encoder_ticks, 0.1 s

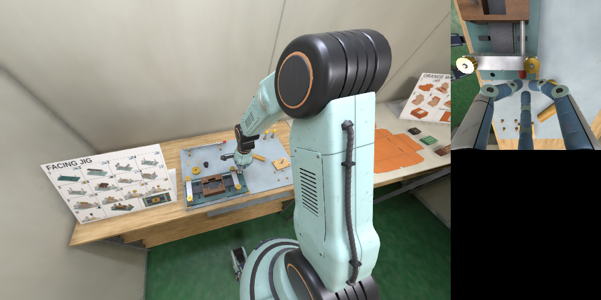R joints -3 26 121 -1 26 34, 404 22 88, 1 0 -100, 87 -49 1, 12, tips 0 -15 147, 11 7 146, -12 7 146. Torso joints 290. Base. Camera 44 192 734, 59 -15 -79, -24 -97 0
2013,2343,3421,2036,2346,2431,12,0,-15,147,11,7,146,-12,7,146,290,0,0,2048

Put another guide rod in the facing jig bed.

1994,2344,3356,2033,2409,2410,23,0,-19,147,17,10,147,-17,10,146,290,0,0,2048
